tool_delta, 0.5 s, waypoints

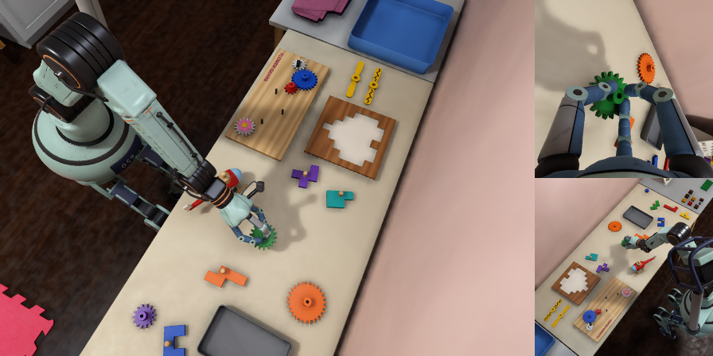R 5 894 209, 66 60 -44, -24 -39 -89, 16, tips 0 -19 146, 8 5 143, -17 11 146. Base. Camera 982, 1 92 39, 100 -2 0

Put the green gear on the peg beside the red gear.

R559337403530516473485t500505498i499500499m505492497 B500500500
